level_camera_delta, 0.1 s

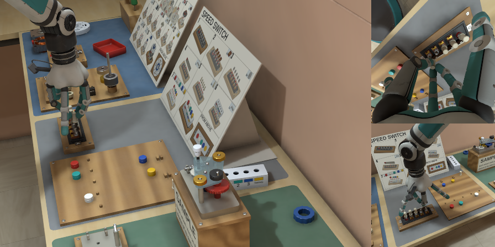R -339 753 1391, 0 100 -1, 96 0 28, 8, tips 0 -12 147, 101 -33 138, 7 9 147, -7 10 147, -106 -34 135. Camera 1642, -3 50 87, 100 6 0

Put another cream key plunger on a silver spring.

R492506512501500500492t500504498i500500500m497497498r503498498l499499499
